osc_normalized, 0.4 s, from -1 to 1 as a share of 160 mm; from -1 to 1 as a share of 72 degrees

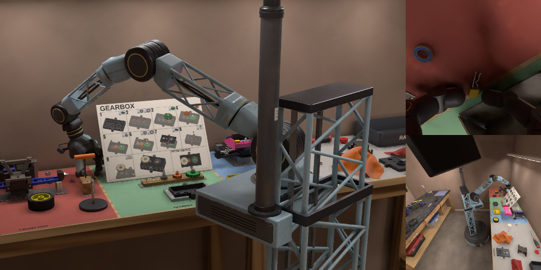R 828 128 887, -22 -25 -94, 44 -89 13, 21, tips 0 -23 157, 30 124 157, 0 21 160, -30 122 159. Base. Camera -1013 1380 1720, 68 -67 -29, -70 -71 0

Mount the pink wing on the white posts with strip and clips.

[0.003, 0.000, 0.001, 0.000, 0.000, 0.000, 0.83, 0.000, 0.031, 0.000, 0.000, 0.000, 0.000, 0.000, -0.033, -0.001, 0.000, -0.002, 0.008, 0.000, 0.000, 0.000]
